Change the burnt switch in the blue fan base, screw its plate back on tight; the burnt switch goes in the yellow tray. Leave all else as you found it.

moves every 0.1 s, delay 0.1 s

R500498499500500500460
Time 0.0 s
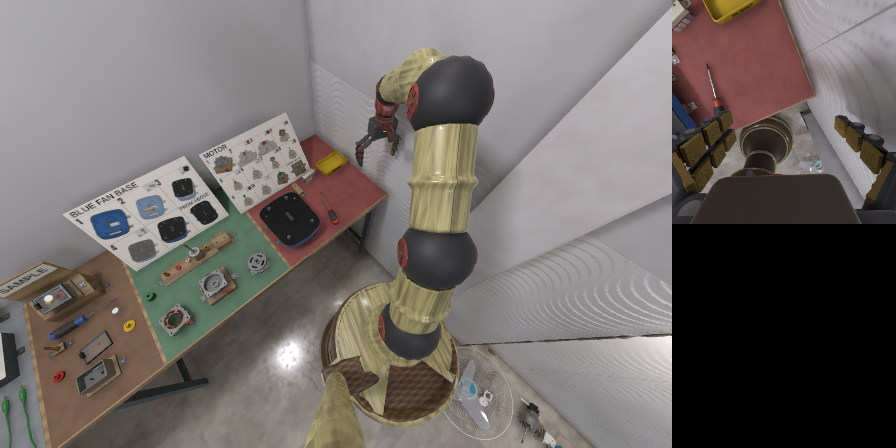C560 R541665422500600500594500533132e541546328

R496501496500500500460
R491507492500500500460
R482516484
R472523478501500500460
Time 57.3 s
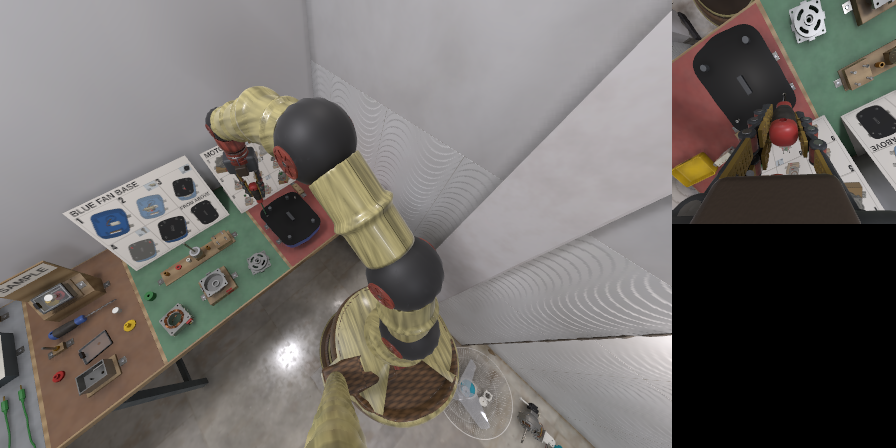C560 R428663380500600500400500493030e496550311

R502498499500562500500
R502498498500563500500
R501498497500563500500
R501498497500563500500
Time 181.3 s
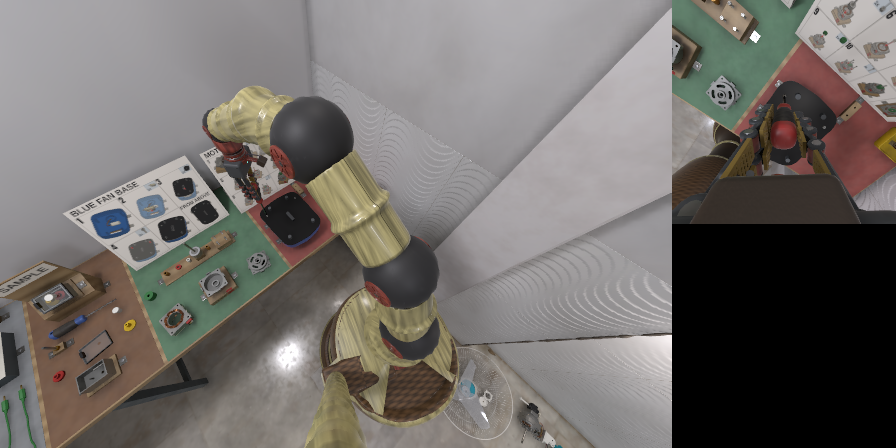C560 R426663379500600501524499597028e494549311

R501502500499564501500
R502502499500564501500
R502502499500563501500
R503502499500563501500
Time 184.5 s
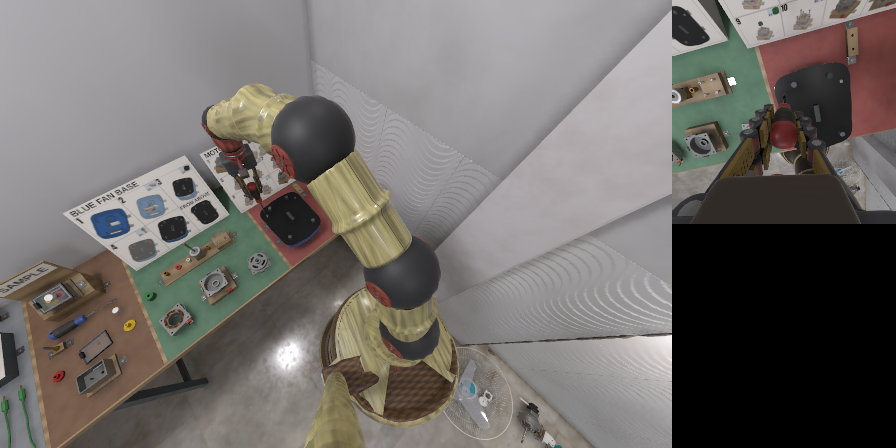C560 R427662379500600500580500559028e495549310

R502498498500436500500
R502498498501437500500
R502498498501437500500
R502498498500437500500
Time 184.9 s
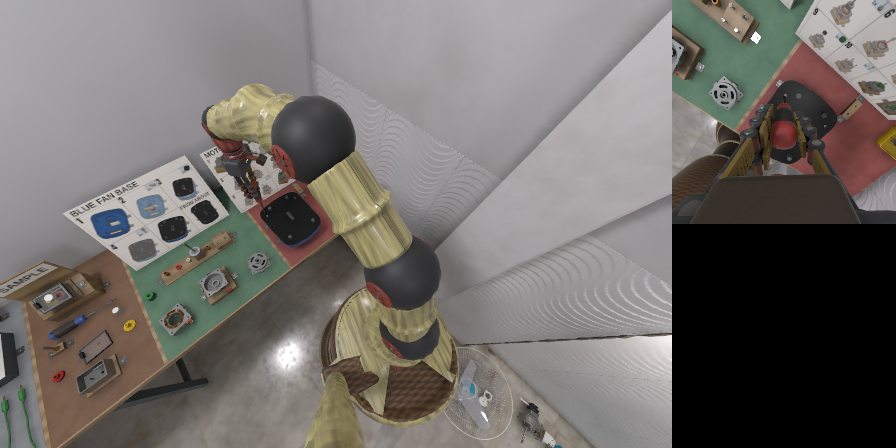C560 R427661379500600500503500600028e495549310

R502498499500437500500
R502498499500437500500
R503498499500437500500
R503498499500441500500
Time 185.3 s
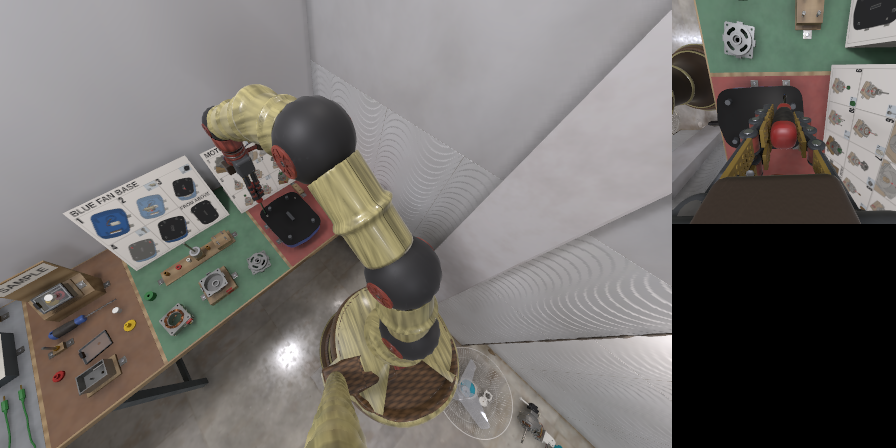C560 R427662378501600500417501556028e496549310

R503498500500461500500
Re496499504
hold
R501498499500500501500
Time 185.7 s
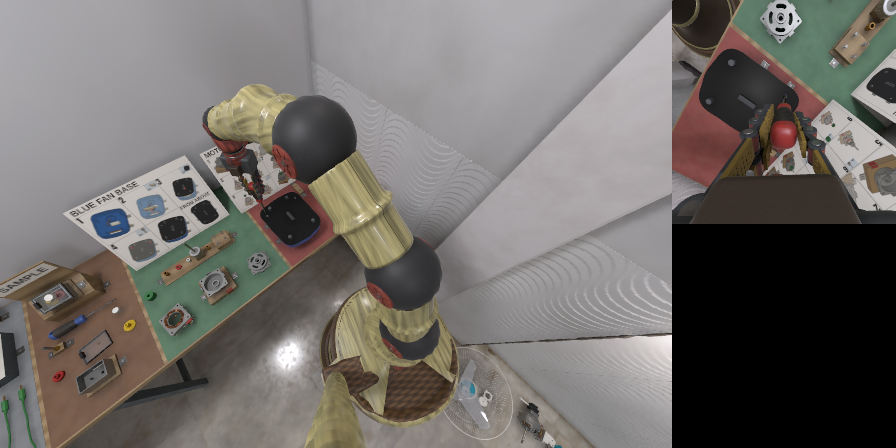C560 R428662379501600500401501514028e496548310

hold
hold
R502499500
R502500500
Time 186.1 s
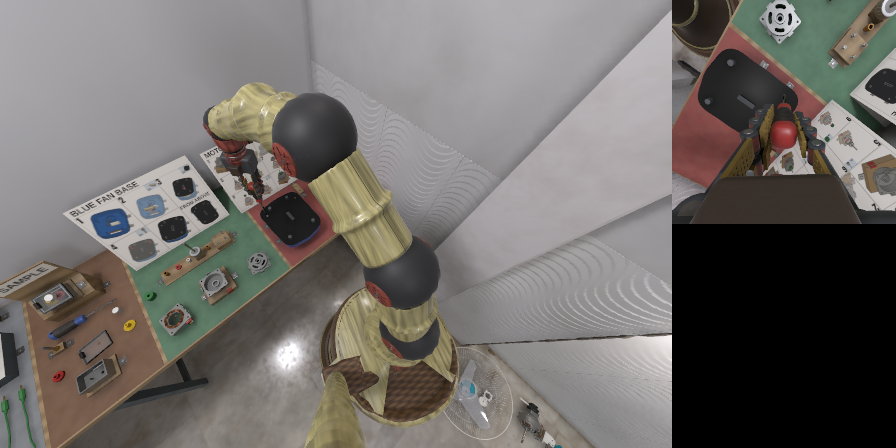C560 R428662379500600500401500514028e496548310

R502504500
R501506500500504500500
R501505499500524500500
R501503498500547500500
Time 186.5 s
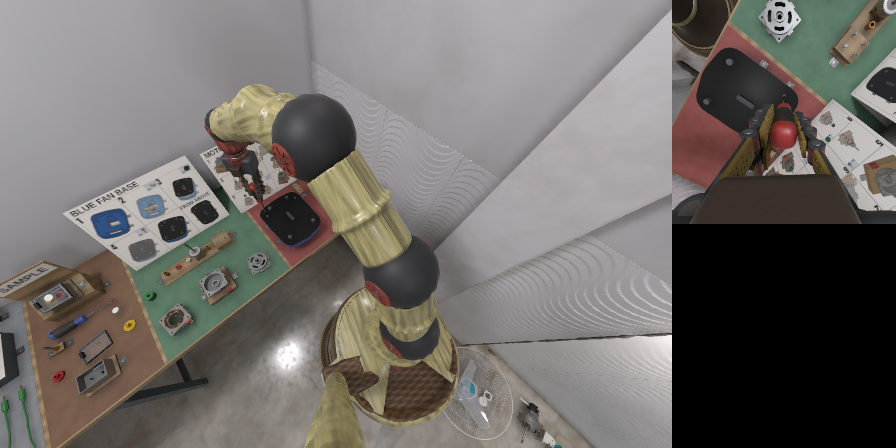C560 R427663379500600500402500519028e495549311

R500502498500561500500
R500501499499564500500
R500501499499564500500
R501501499499564501500
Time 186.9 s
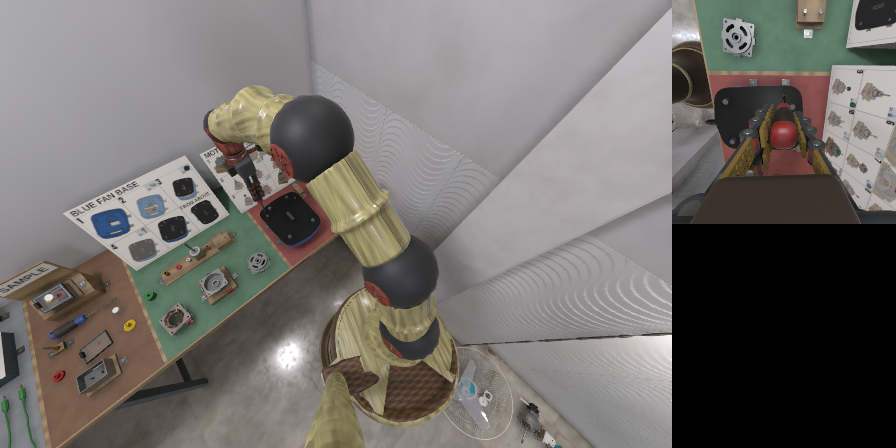C560 R427663379500600501439500579028e494549311

R501501499500564501500
R501501499500564501500
R501501500499564501500
R501501500499564501500
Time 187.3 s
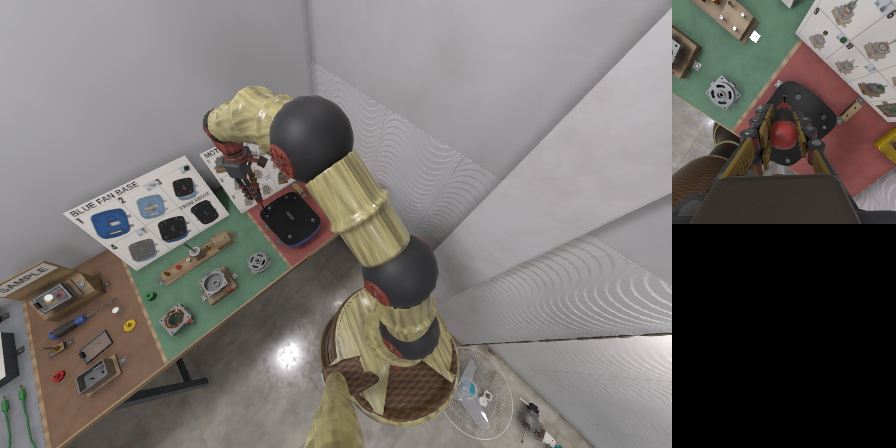C560 R427664379500600501534499594028e494549311

R501501500499564501500
R502501499500563501500
R502501499500563501500
R502501499500564501500
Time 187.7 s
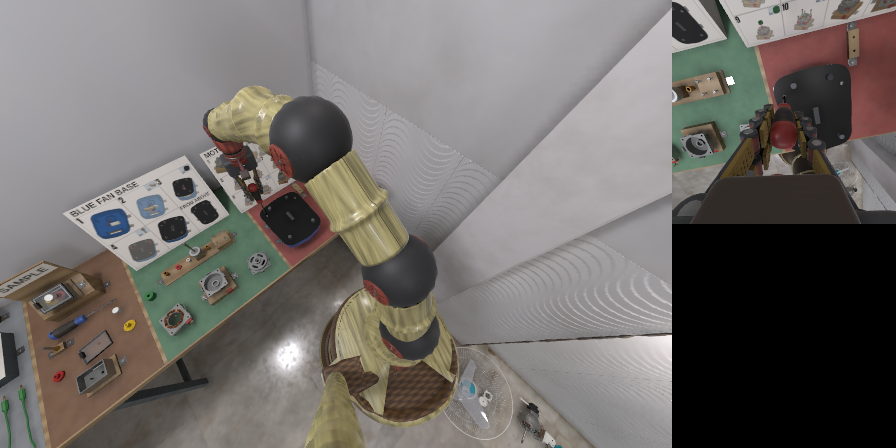C560 R427664380500600500595499532028e494549311

R502501500499564501500
R503501500499564501500
R503501499500564501500
R503501498500564500500
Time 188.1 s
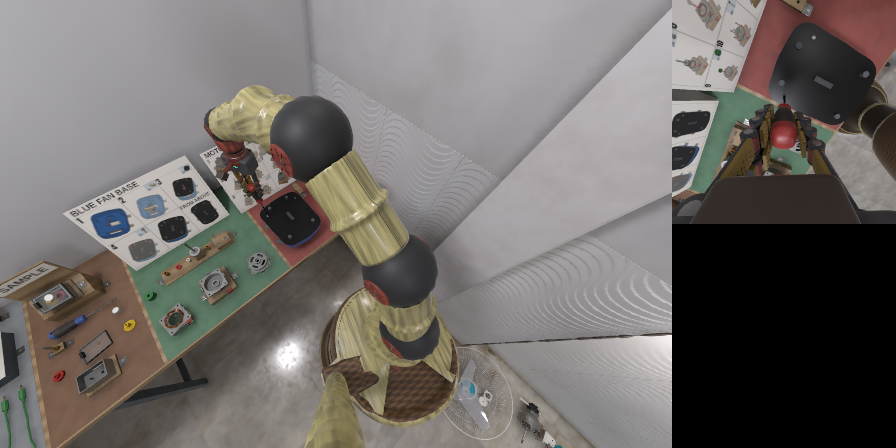C560 R427664380500600500584500446028e495549311

R502501498500564500500
R502501498500564500500
R503501498500564500500
R503501498500560501500
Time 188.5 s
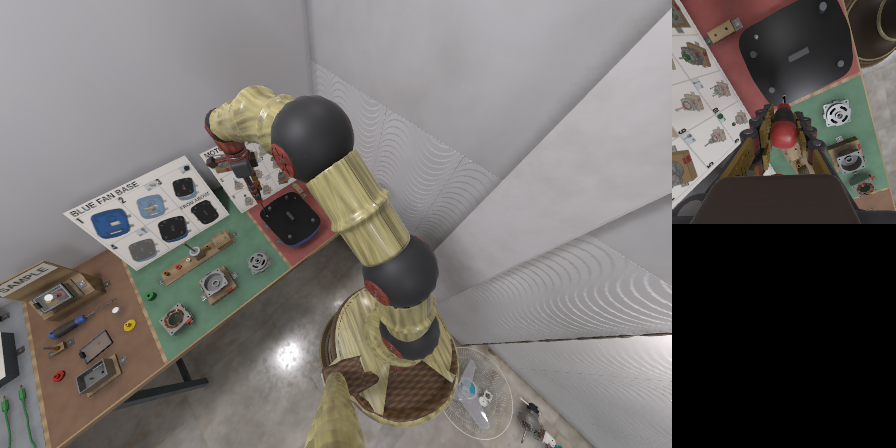C560 R427664380500600500510500400028e495549311

R502501498500539500500
R502501498500516500500
hold
hold
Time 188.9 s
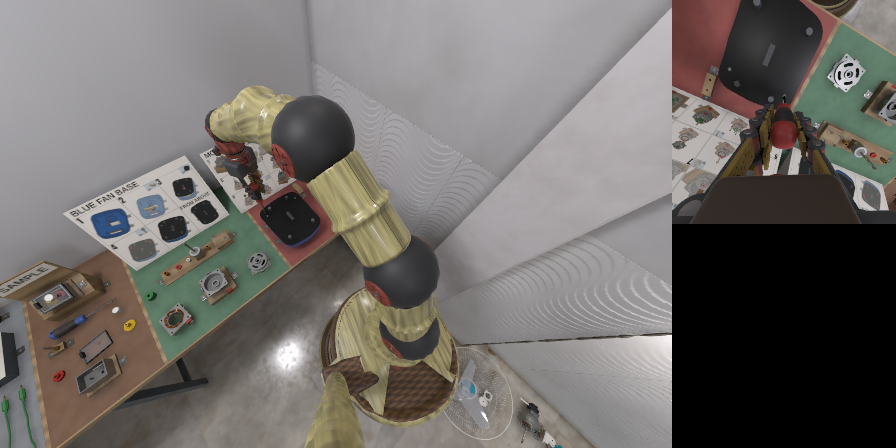C560 R428664380500600500465500406028e495549311

R502495499
R502491499500496500500
R501490500500475500500
R501494500500452500500
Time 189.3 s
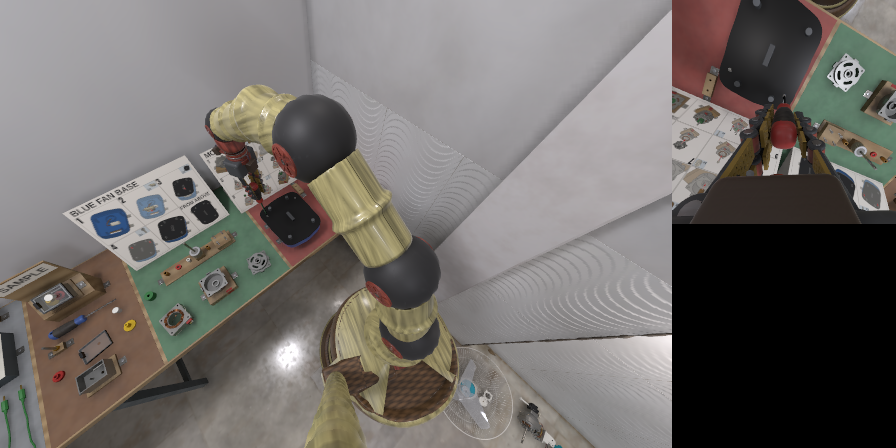C560 R428663379500600500467500406028e496548310

R501497500500440500500
R501498500500438500500
R500498500500437500500
R500498500500437500500
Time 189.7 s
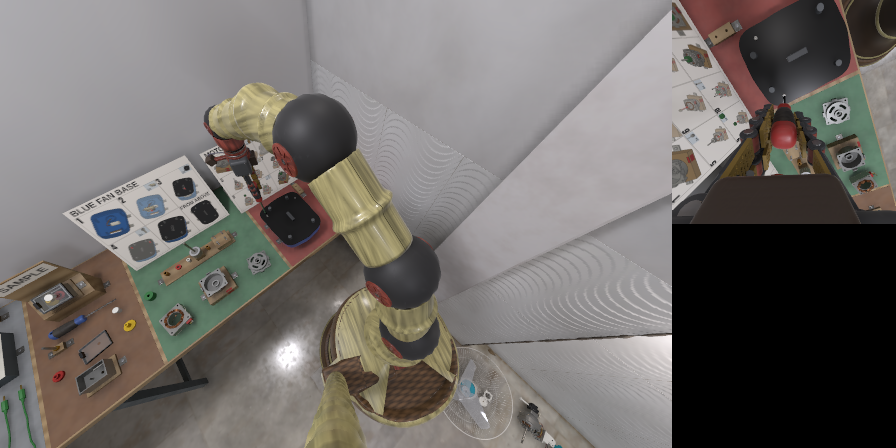C560 R428662380500600500550500414028e496549311

R500498500500437500500
R501498499500437500500
R501498498501437500500
R501498498501437500500
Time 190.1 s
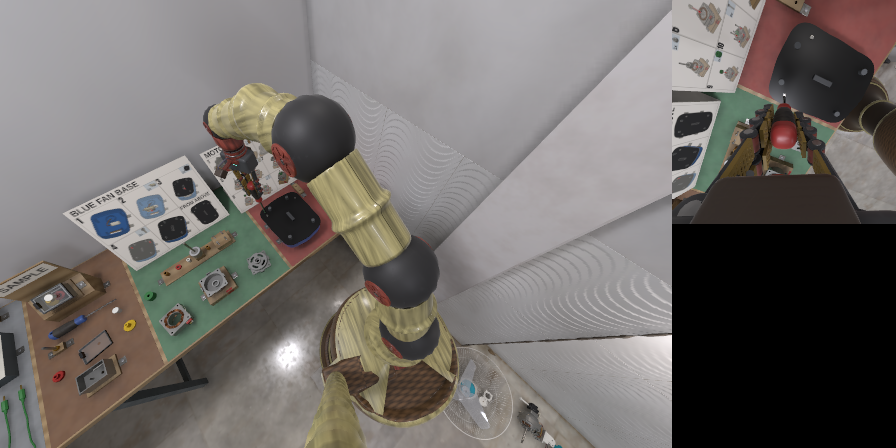C560 R427662380500600500597500475028e495549311

R500498498500437500500
R501498499500437500500
R501498499500437500500
R502498498500437500500
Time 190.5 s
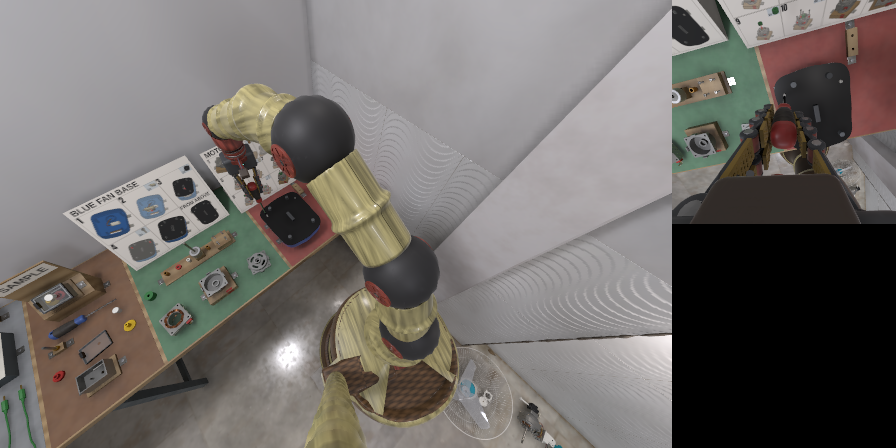C560 R427662380500600500580500560028e495549311

R502498498500436500500
R502498498501436500500
R502498498501437500500
R502499498500437500500
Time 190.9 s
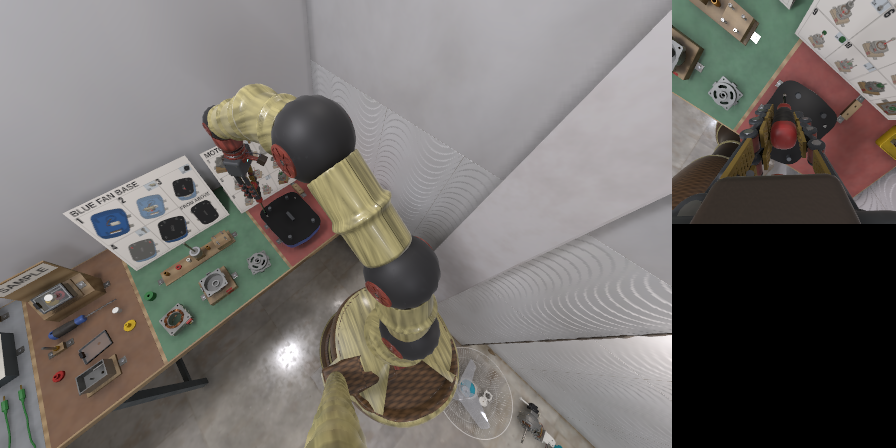C560 R427662379500600500503500600028e495549310

R502499499500437500500
R503498499500437500500
R503498499501437500500
R503498499500441500500
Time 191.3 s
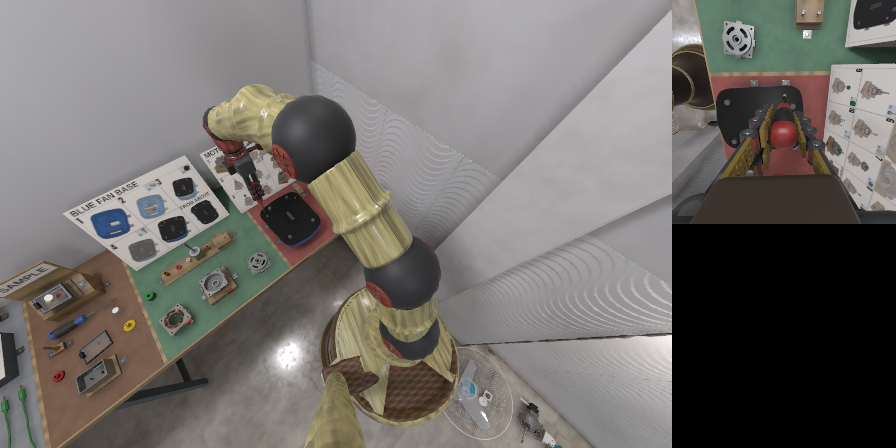C560 R427662379500600500424500565028e496549310

R502503499500461500500
R501507500500488500500
R501507499500522500500
R501503498500548500500
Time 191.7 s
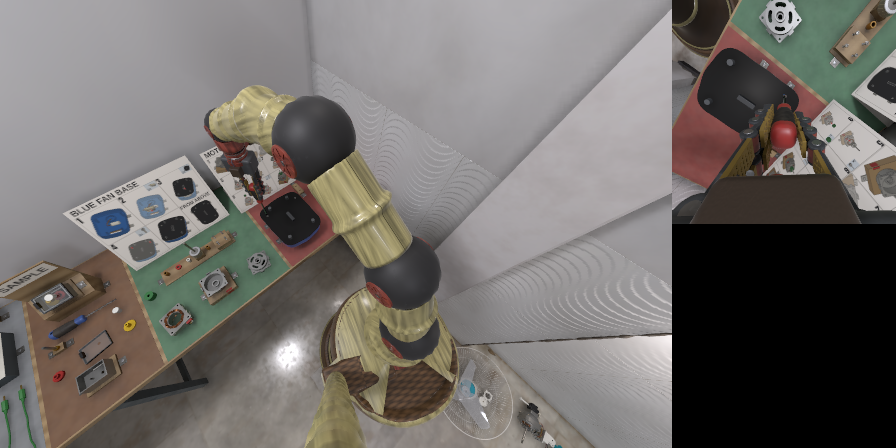C560 R427664379500600500402500518028e495549311

R501502498500561500500
R500501499499564500500
R500501500499564501500
R501501499499564501500
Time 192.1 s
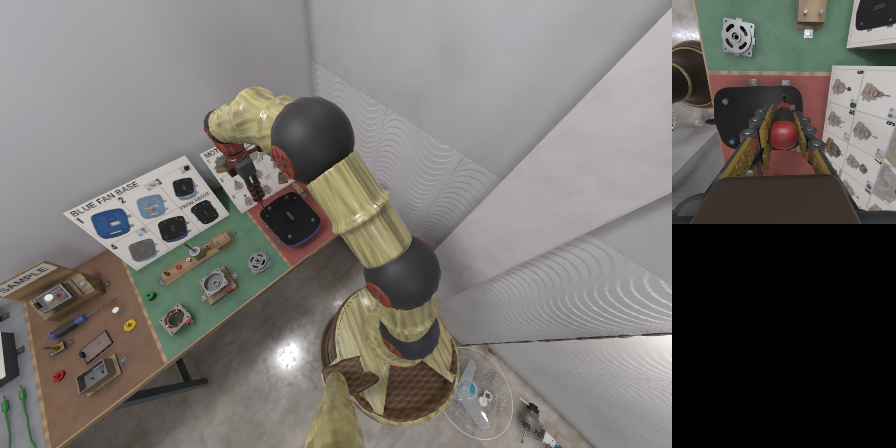C560 R427664379501600500448500585028e494550311

R501501499500564501500
R501501499500565501500
R501501500500565501500
R501501500499564501500
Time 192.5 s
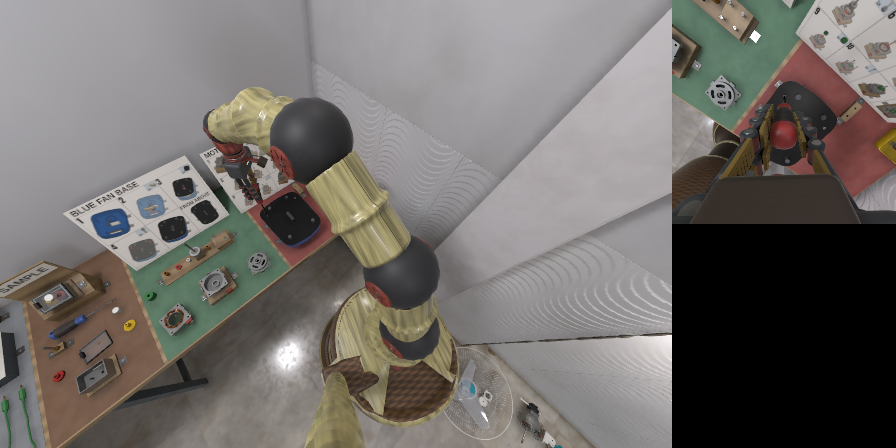C560 R426664379501600501524499597028e494550311

R502501500499564501500
R502501500500564501500
R502501499500564501500
R502501499500564501500
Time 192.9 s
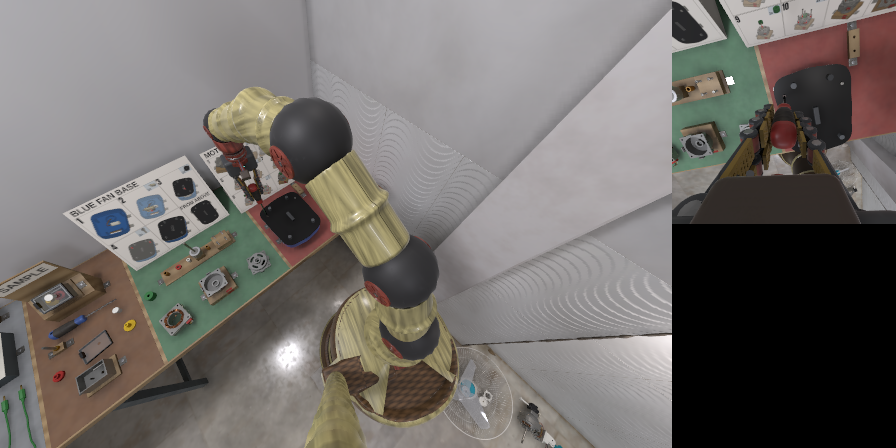C560 R427664380501600500591499542028e494550311

R503501499500564501500
R503501499500564501500
R503501499500565501500
R503501499500565501500
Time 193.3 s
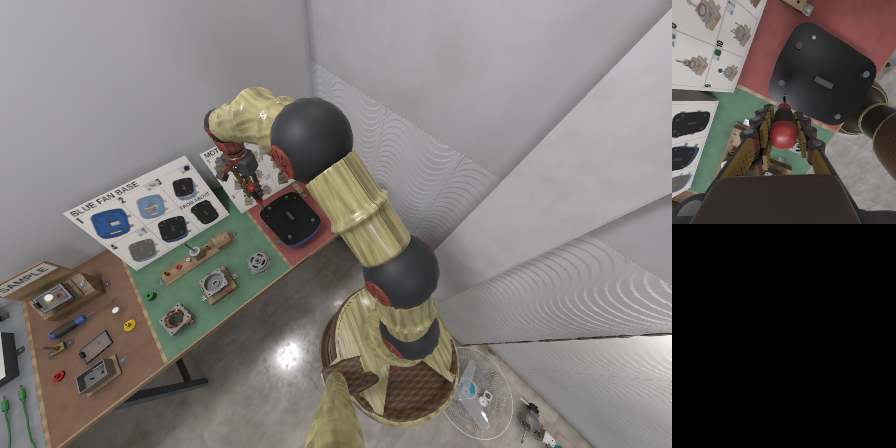C560 R427664380500600500590500456028e494550311

R503501499500564501500
R503501498500564501500
R502501498500564500500
R502501498500560500500
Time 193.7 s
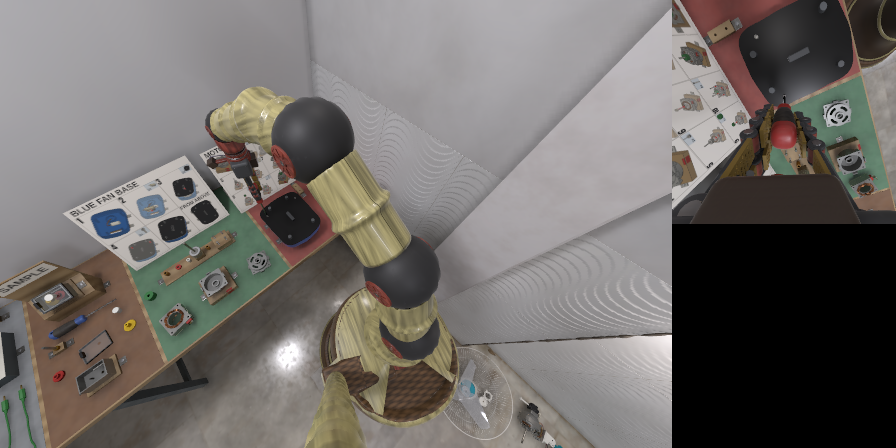C560 R427664380500600500521500402028e495550311

R502501498500540500500
hold
hold
hold
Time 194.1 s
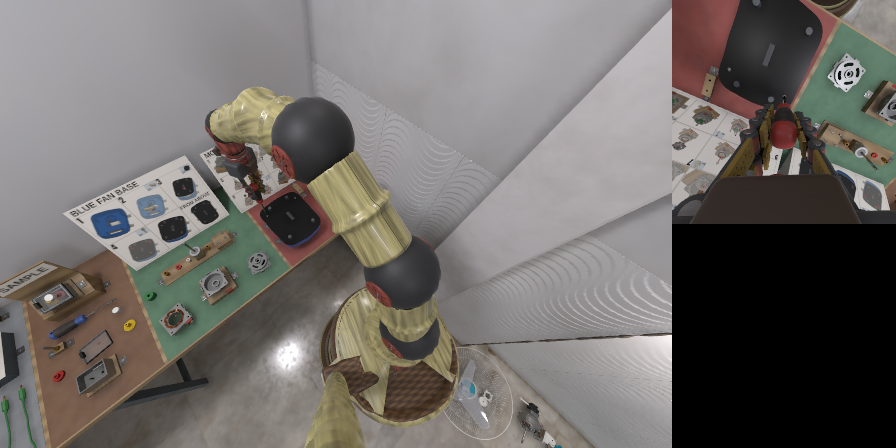C560 R427664380500600500465500406028e495550311

R502495499
R502491499500497500500
R502490499500476500500
R502493499500452500500
R501497500500439500500
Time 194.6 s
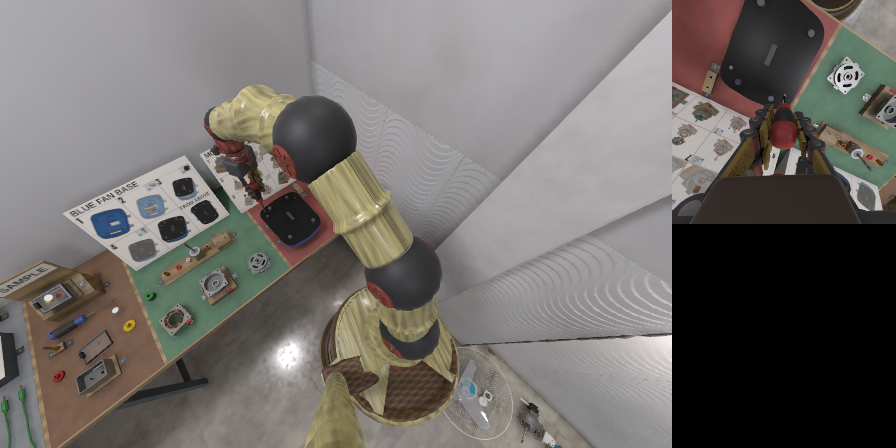C560 R428662379500600500477500403028e496549310

R500498501500437500500
R500499501500437500500
R500498500500437500500
R501498499500437500500
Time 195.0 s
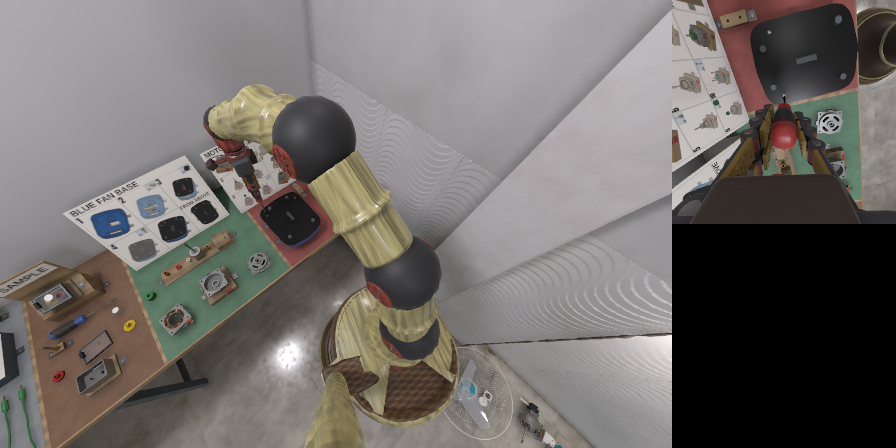C560 R427662380500600500560500420028e495549311

R501497499500437500500
R501498499500437500500
R500498499500437500500
R500499498500437500500
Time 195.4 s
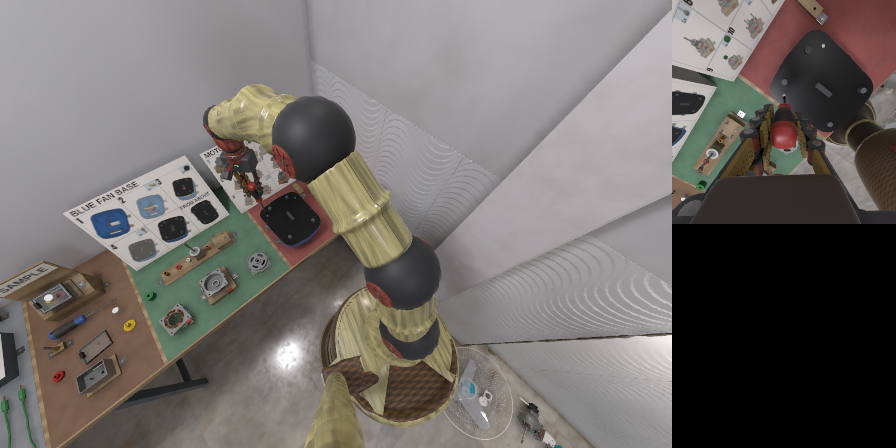C560 R427662380500600500600500497028e495549311

R501498498500437500500
R501498498500437500500
R502497498500437500500
R502498498500436500500
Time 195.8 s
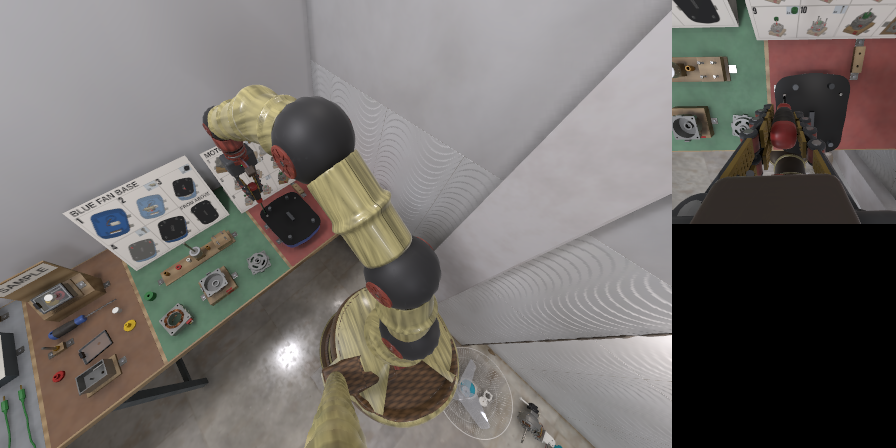C560 R427662379500600500556500583028e495549311

R502498498501436500500
R502498498501437500500
R502498498500437500500
R502498499500437500500
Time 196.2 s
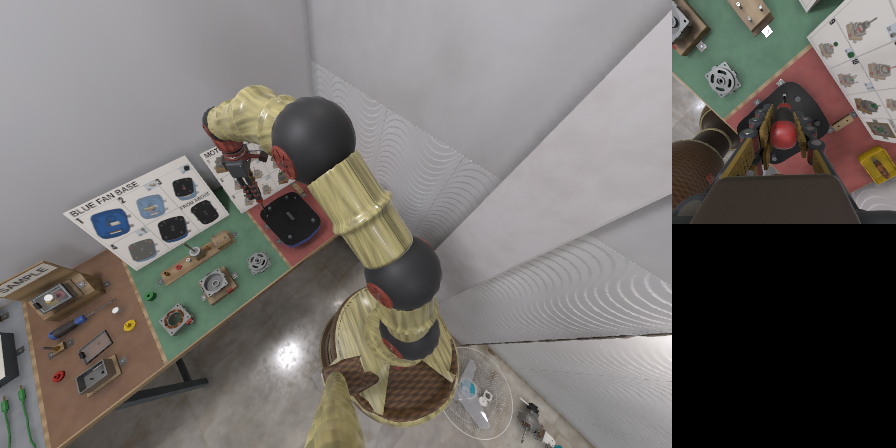C560 R427662379500600500481500598028e495549310

R503499500500437500500
R503498499500437500500
R503499499500441500500
R502503499500462500500
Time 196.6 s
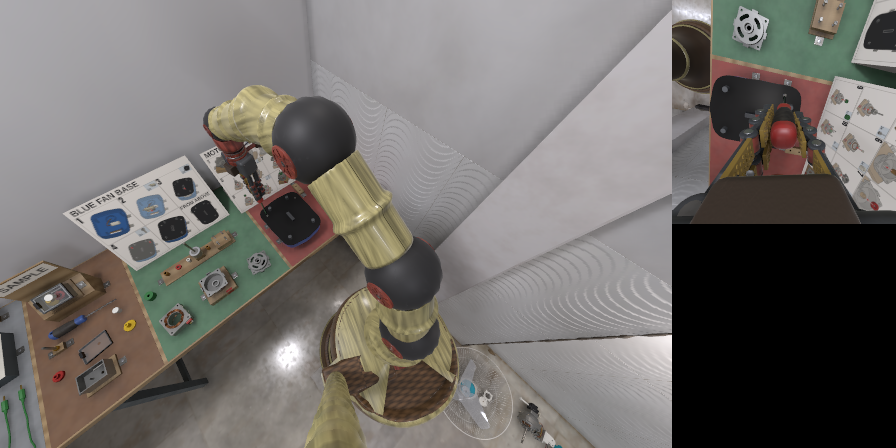C560 R428662379501600500407501537028e496549310

R502508499500488500500
R501506499500522501500
R501503498500548500500
R500502499499561500500
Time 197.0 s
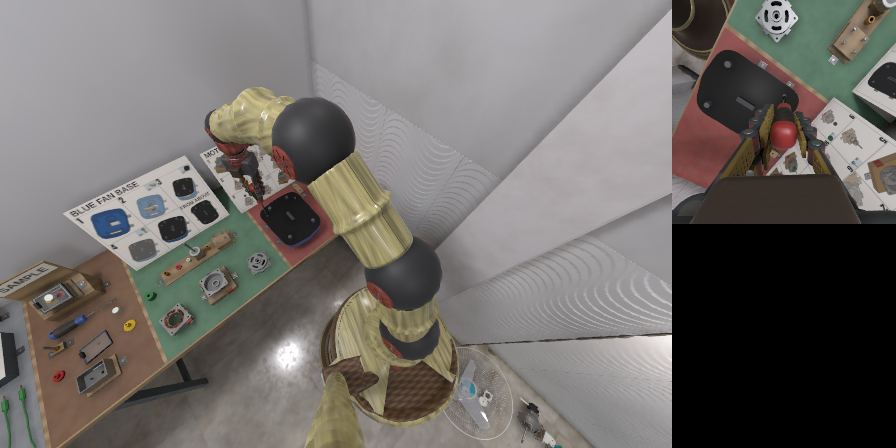C560 R427664379500600500406500535028e495550311

R500501499499563500500
R501501499499564501500
R501501499500564501500
R501501499500564501500
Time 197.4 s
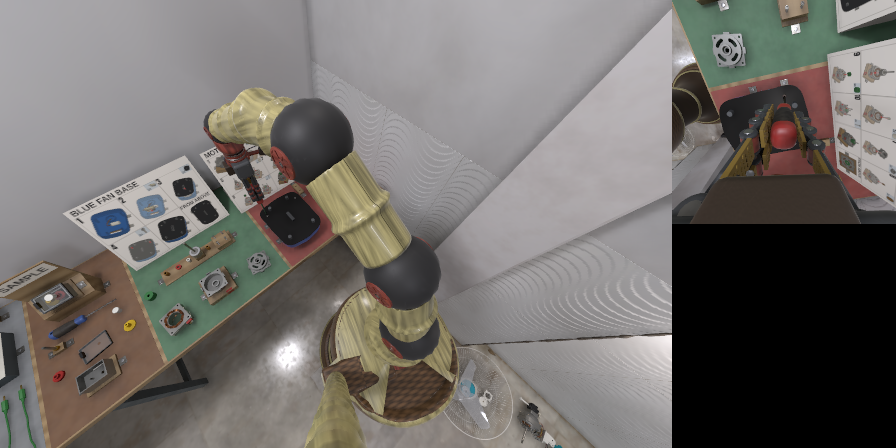C560 R427664379500600500468500595028e495550311

R500501499499564501500
R501501500499565501500
R501501500499565501500
R502501500500564501500
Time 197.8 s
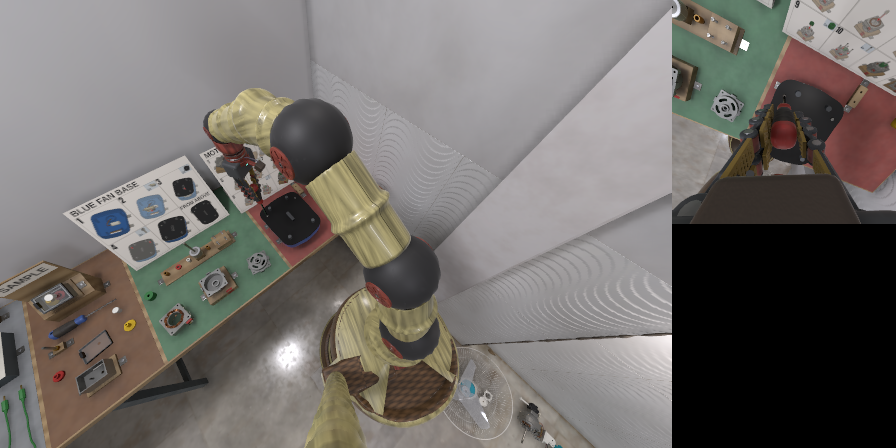C560 R427664380501600500555499584028e494550311

R502501500500564501500
R502501500500564501500
R502501500500564501500
R502501499500564501500
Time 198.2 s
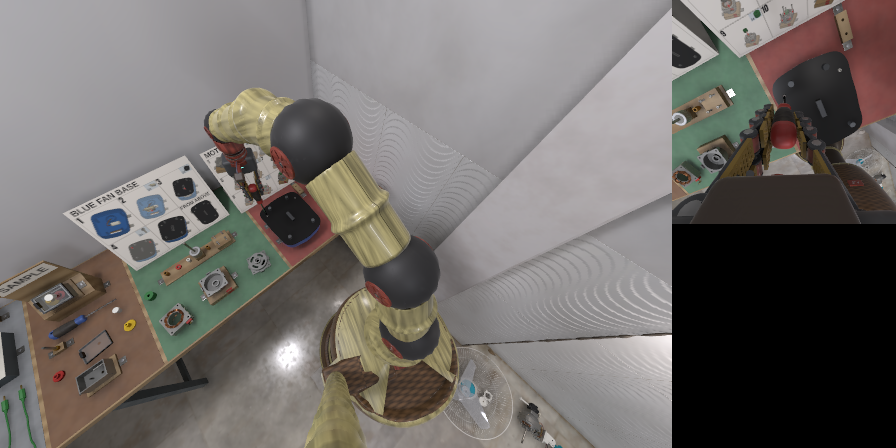C560 R427664380500600500598499521028e494550312

R503501499500564501500
R503501499500564501500
R503501499500564501500
R503501499500565500500
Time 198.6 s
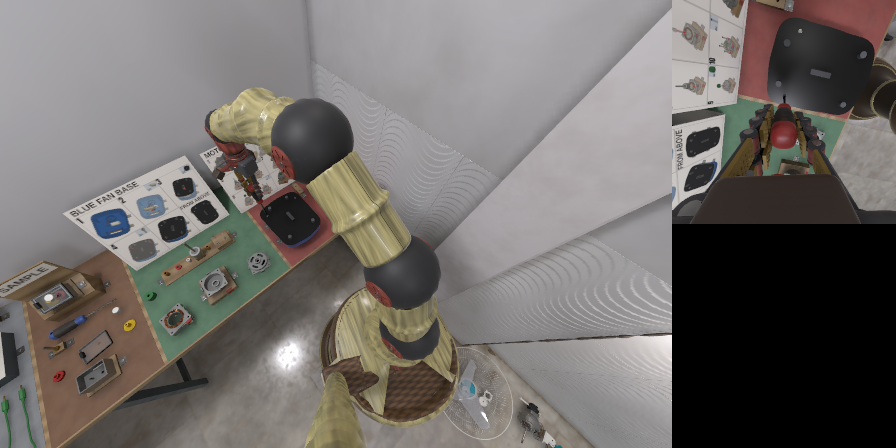C560 R427664380500600500570500428028e495550311

R503501498500565500500
R503501498500564500500
R502501498500560500500
R502501498500539500500
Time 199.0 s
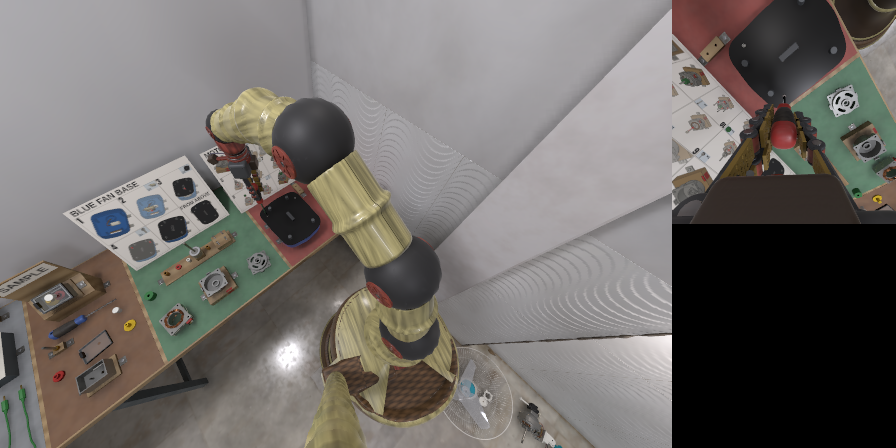C560 R428664380500600500498500400028e495550311

R502501498500516500500
hold
hold
R502496499
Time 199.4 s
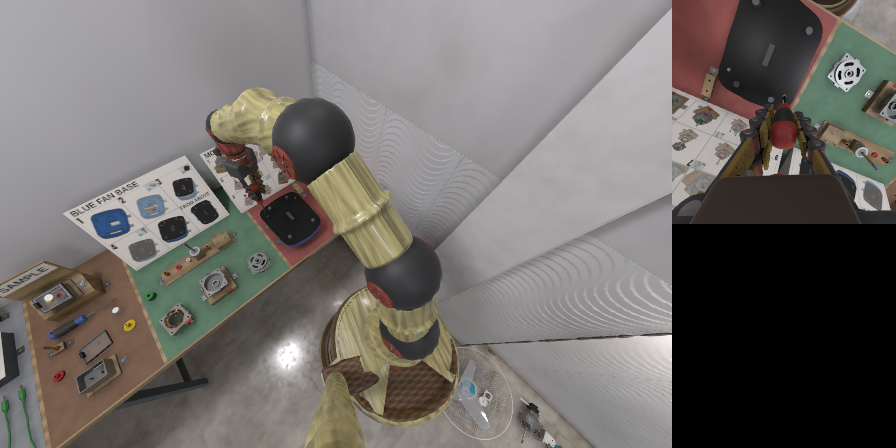C560 R428665380500600501465501406028e495550311

R502491499500497500500
R502490499500476500500
R501493500500452500500
R501497500500439500500
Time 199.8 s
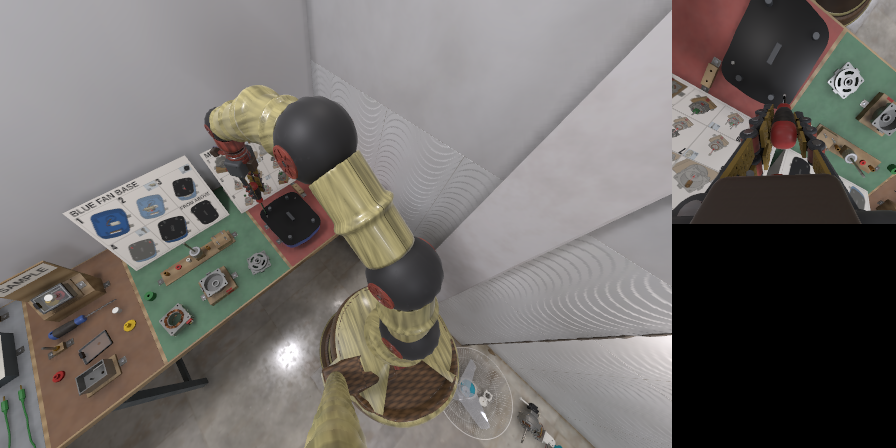C560 R428663379500600500486500401028e496549310

R500498501500437500500
R500498500500437500500
R500498500500437500500
R501498499500437500500
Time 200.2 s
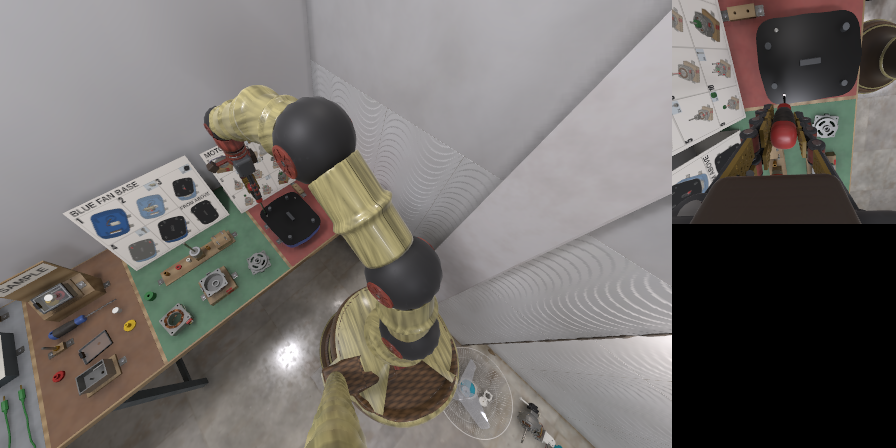C560 R427663380500600500568500427028e495549311

R501498499500437500500
R501498499500437500500
R500498499500437500500
R500498499500437500500
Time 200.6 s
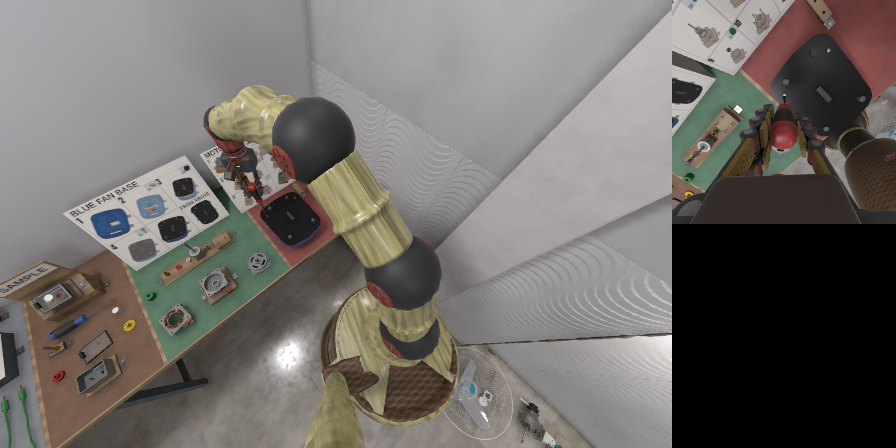C560 R427663380500600500598500519028e495550311

R501498498501437500500
R502498498501437500500
R502498498500437500500
R501498498500436500500
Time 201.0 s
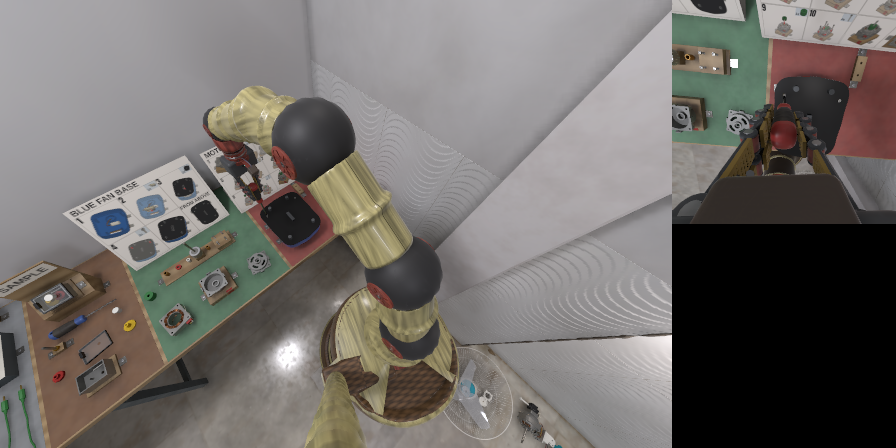C560 R427663379500600500547500588028e495550311

R501498499500436500500
R502498498500437500500
R503498498500437500500
R503498498501437500500
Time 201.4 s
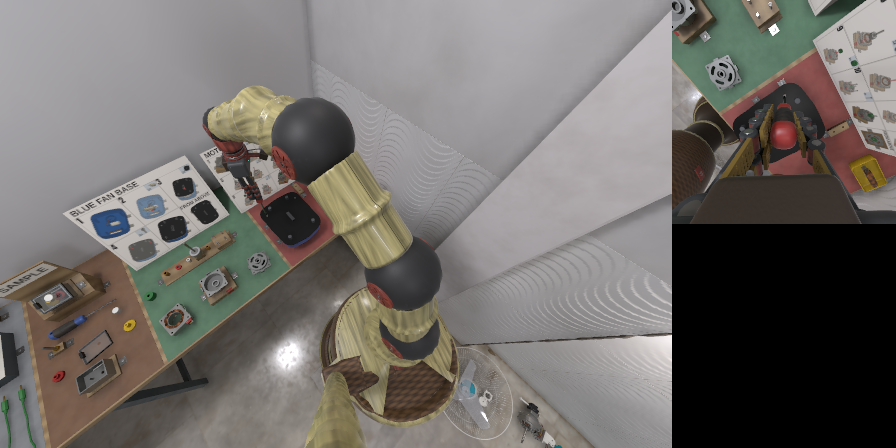C560 R427663379500600500470500595028e495550310

R503498499501437500500
R502498499500437500500
R502499500500441500500
R502503500500461500500
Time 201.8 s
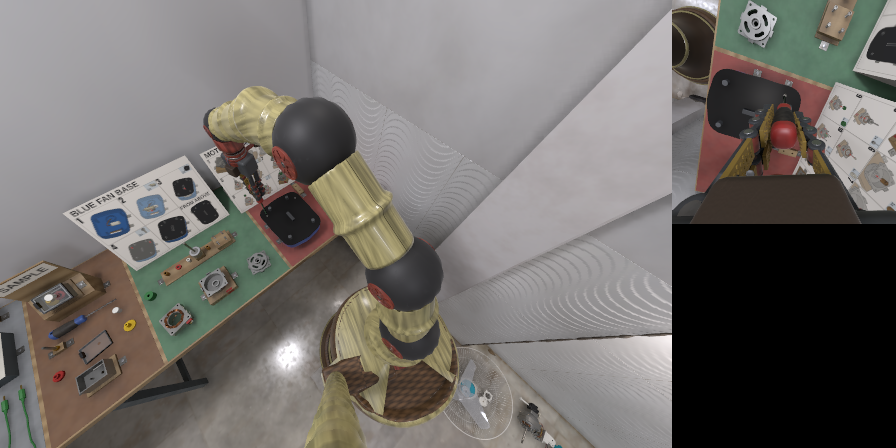C560 R427663379501600500407500536028e495549310

R502507499500488500500
R501506499500522500500
R501503498500548500500
R501502499500561500500
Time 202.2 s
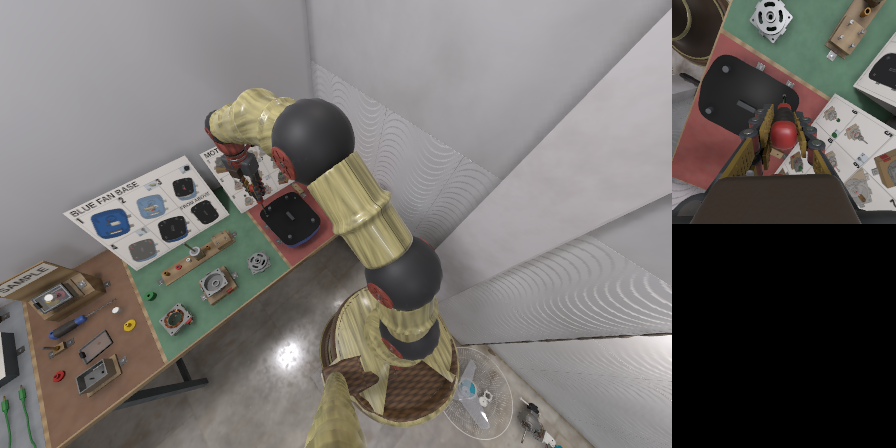C560 R427665379500600501411500545028e495550311

R500501499499564500500
R501501499499564501500
R501501499500564501500
R501501499500564501500
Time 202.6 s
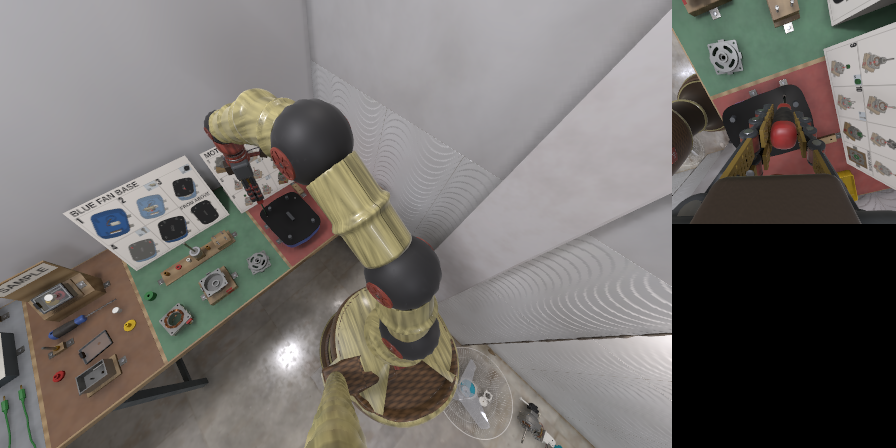C560 R427665379500600500468500595028e495550311

R500501499499565501500
R501501500499565501500
R501501500499564501500
R502501500500564501500
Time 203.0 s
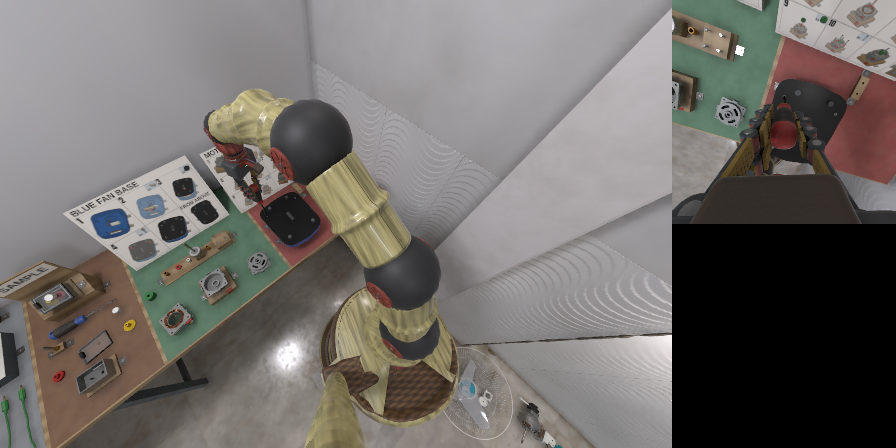C560 R427665380501600500554499584028e494550311

R502501500500564501500
R502501500500564501500
R502501500500564501500
R502501499500564501500
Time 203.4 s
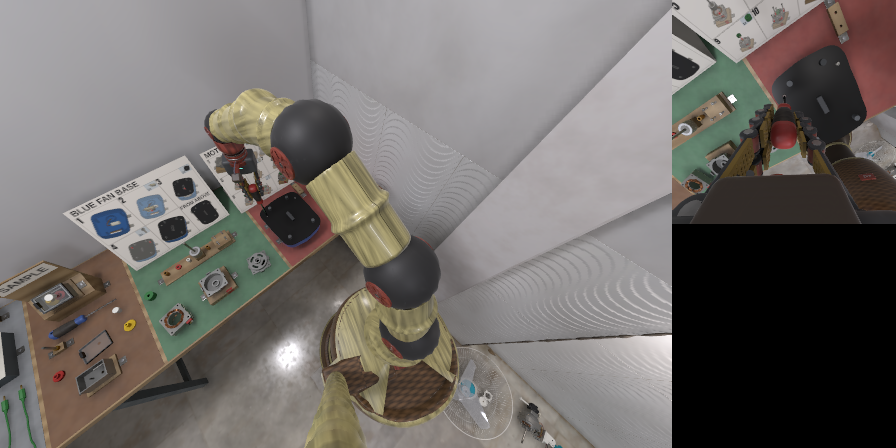C560 R427665380501600500599499510028e494551312

R503501499500565501500
R503501499500565501500
R503501499500564501500
R503501498500564500500
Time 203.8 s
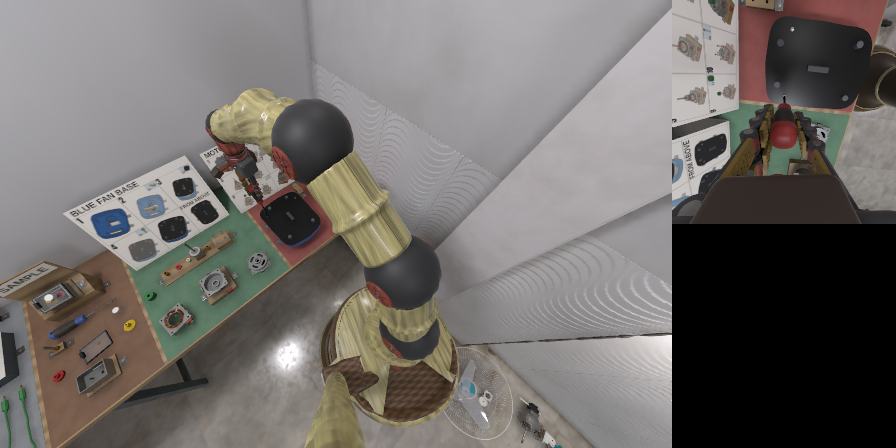C560 R427665380500600500561500421028e494550312

R502501498500564500500
R502501498500564500500
R502501498500560500500
R503501498500540500500
